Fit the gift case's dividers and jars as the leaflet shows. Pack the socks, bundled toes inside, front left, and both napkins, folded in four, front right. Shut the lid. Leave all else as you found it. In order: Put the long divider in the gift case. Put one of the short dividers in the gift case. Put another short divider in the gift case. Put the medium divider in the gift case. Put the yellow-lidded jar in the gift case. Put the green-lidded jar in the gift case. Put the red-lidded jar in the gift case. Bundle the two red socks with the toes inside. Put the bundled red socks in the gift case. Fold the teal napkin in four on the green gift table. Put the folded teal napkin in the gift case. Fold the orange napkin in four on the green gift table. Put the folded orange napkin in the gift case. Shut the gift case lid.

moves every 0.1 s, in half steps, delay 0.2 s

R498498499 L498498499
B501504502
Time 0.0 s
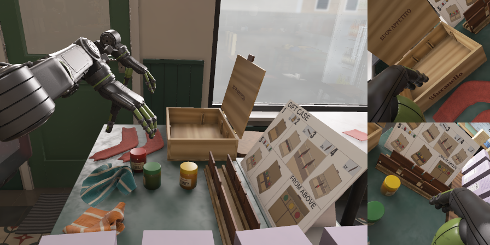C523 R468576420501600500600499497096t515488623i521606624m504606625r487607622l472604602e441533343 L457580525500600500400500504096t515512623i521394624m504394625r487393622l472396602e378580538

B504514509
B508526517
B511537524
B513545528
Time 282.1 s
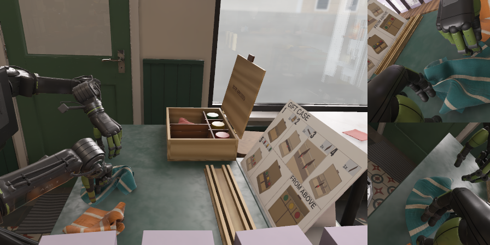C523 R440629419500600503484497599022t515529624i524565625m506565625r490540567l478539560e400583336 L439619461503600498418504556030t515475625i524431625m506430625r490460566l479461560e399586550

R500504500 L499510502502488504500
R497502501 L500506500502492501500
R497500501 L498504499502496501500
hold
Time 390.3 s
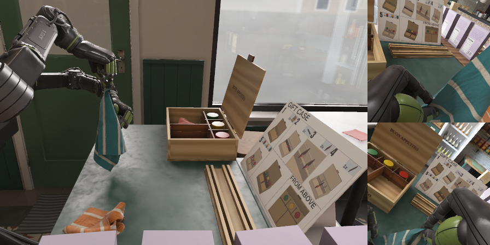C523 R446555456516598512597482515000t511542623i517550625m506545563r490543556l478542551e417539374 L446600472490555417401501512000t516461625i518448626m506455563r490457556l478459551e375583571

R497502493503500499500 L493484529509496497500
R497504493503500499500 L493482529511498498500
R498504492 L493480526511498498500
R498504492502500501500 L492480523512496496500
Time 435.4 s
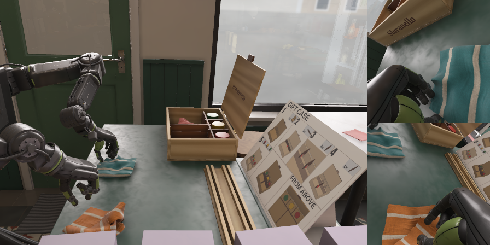C523 R442611392500600500572499570009t515530624i516563625m506544574r490540566l478539560e374568318 L433634478492599511424501435023t515472624i521432626m504436626r488435621l472432610e412557527

Lt500497499m500502499r500507500l500507500
Lt501490497i500507498m500504499l500506500
Lt502484495i500510497m500505498
Lt501488496r500502500
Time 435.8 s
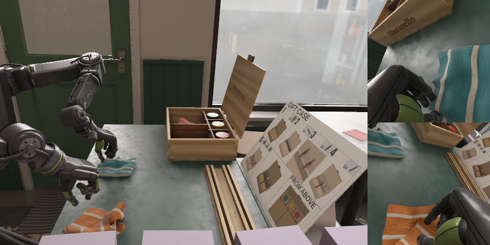C523 R442611392500600500572499570009t515530624i516563625m506544574r490540566l478539560e374568318 L433634478492599511424501435013t515467624i521438626m504440625r488441622l472439610e412557527

L497504501t500494498r500502500l500502500
Lt500498499i500503499m500501500
Lt499500500i500502500m500500501
L497506501t500502501i500501500m500499501
Lt500503502i500500501
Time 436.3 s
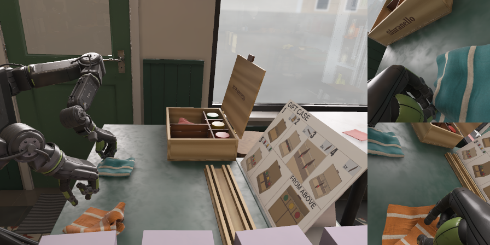C523 R442611392500600500572499570009t515530624i516563625m506544574r490540566l478539560e374568318 L433634478492599511424501435000t516458622i521444624m504445624r488447622l472445610e412557527

Lt500503501r500501500l500501500
hold
L494504501r500502500l501502500
Lt500501501
Lm500500501
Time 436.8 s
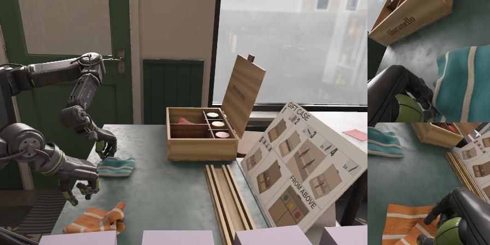C523 R442611392500600500572499570009t515530624i516563625m506544574r490540566l478539560e374568318 L433634478492599511424501435003t515462623i521444625m504444624r488448622l472446610e412557527

Li500499500
L497506501m500501500
Lr500501500
Li500500501
L496504502
Ll500501500
Lm500501500
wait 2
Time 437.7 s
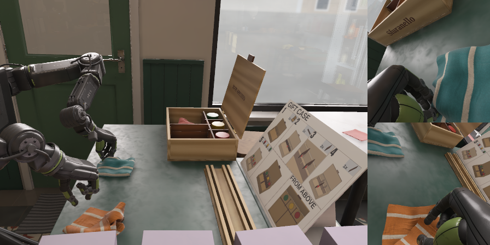C523 R442611392500600500572499570009t515530624i516563625m506544574r490540566l478539560e374568318 L433634478492599511424501435003t515463624i521445625m504445625r488450622l473448610e412557527

L496504502r500501500
L496502502
L496498502
L496496502
Lt500499500
hold
Li500501500l500501500
Lm500501500
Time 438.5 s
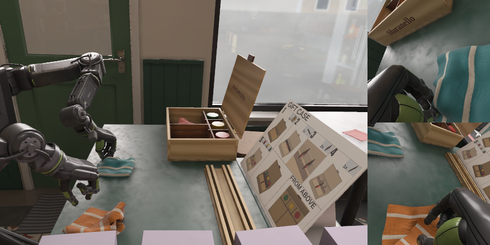C523 R442611392500600500572499570009t515530624i516563625m506544574r490540566l478539560e374568318 L432633478491599511424500435002t515462624i521444626m504446625r488451622l473448610e412557527

L498498503
L497496505t500505500i500496500m500495501r499494501l498494501
L496494507t500513500i500487500m500486501r499485501l498483501
L493492510t500517500i500482500m500482500r500474501l499481500
L492488512t500513500i500486500m500486500r501482500l502482499
L491484513m500492500r501491499
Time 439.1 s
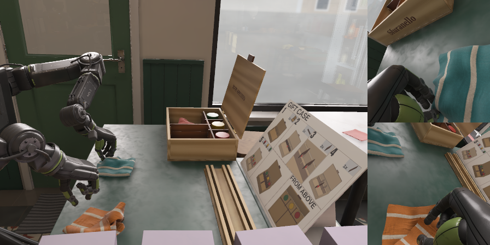C523 R442611392500600500572499570009t515530624i516563625m506544574r490540566l478539560e374568318 L432633479491599511424500435012t515467624i521440626m504440626r487444622l471442611e412557528

L493482514t500503500r500498499
L495480511500502500500
L497480505500506500500
L501480503498510499500
